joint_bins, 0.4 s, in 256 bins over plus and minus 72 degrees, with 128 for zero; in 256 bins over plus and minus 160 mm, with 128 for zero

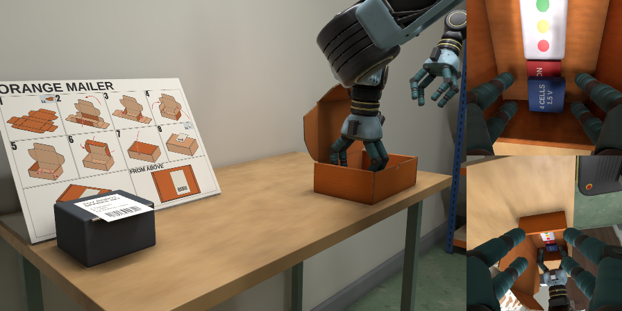R joints -9 80 1 111 105 -72 -154, 408 -320 985, 9 49 -87, -98 19 0, 39, tips 19 -27 131, 19 28 132, -19 27 131, -19 -27 131. L joints 53 13 -82 84 49 -83 71, 438 -9 832, 9 0 -100, -100 1 -9, 63, tips 19 40 131, 19 -40 131, -19 -40 131, -19 39 131. Torso joints 766. Base. Camera -28 841 1057, 70 -69 -19, -70 -71 -1

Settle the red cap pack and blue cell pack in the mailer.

128 128 128 128 128 128 128 89 128 128 128 128 128 128 128 128 128 128 128 128 125 126 127 121 126 133 125 145 128 128 128 128 128 128 128 128 128 128 128 128 128 128 128 128
